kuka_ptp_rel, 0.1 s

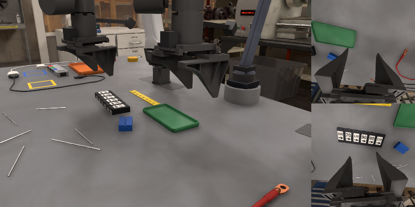R joints 18 16 90 75 92 11, 339 -205 107, -1 -4 -100, -14 99 -3, 66. L joints 44 14 93 73 92 37, 262 77 105, 3 2 -100, 12 99 2, 75. Camera 650 419 256, -58 -74 -34, -79 62 -1

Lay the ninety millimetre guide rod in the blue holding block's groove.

R: PTP_REL {A1 1.30, A2 1.94, A3 -2.13, A4 0.06, A5 0.00, A6 -2.37}
R: GRIP(58.9)
L: PTP_REL {A1 -2.90, A2 -3.37, A3 3.48, A4 -0.40, A5 0.00, A6 -2.77}
